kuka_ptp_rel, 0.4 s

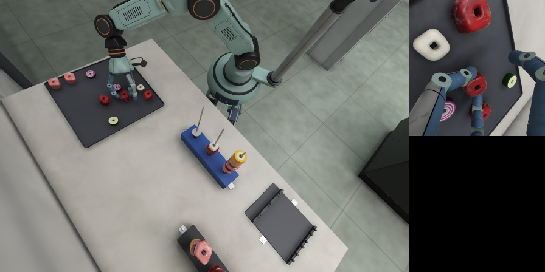R joints 64 32 85 49 75 -86, 366 -412 34, 45 36 -82, 89 -8 45, 57, tips 0 -8 147, 50 29 147, -37 23 147. Torso joints 63. Base. Camera 773 -45 743, -44 0 -90, -32 93 16

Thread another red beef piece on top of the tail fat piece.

PTP_REL {A1 0.32, A2 -1.08, A3 -0.73, A4 -0.43, A5 1.40, A6 1.18}
GRIP(42.1)
SET_thumb({thumb_x 0.0, thumb_y 1.6, thumb_z -1.8})
